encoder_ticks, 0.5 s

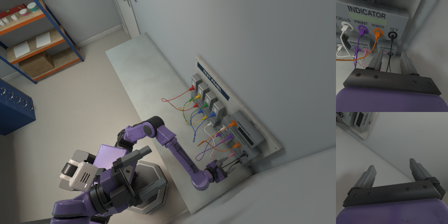R joints 157 0 104 30 90 82 -148, 406 62 784, 71 69 -16, -43 60 68, 94. L joints 139 11 41 80 56 89 74, 679 216 287, 65 59 -48, 67 -74 0, 48. Torso joints 688. Base. Camera 510 17 1235, -21 41 -89, 97 23 -12
3839,2051,3234,2393,3066,2983,359,94,3629,2178,2512,2964,2685,3056,2888,48,688,0,0,2048

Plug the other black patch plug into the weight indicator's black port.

3839,2049,3233,2389,3066,2983,358,94,3726,2113,2582,3108,2725,3188,2949,50,688,0,0,2048
